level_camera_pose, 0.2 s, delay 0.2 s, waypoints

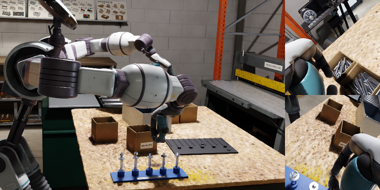R 74 483 1373, -12 99 -10, -28 6 96, 0, tips 24 43 134, 27 70 135, 9 55 79. L 130 392 2148, 0 100 0, -100 0 0, 8, tips 24 -38 133, 26 -79 136, 9 -54 93. Base. Camera 615, 1 21 98, 100 -4 0
R518621593488599490472506596000t500500500i500500500m500500500 L532598787500600500400500500008t500500500i500500500m500500500 B500500500

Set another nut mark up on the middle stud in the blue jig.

R517625589486598490476507597000t501504498i500496498 L533598787500600500400500500008
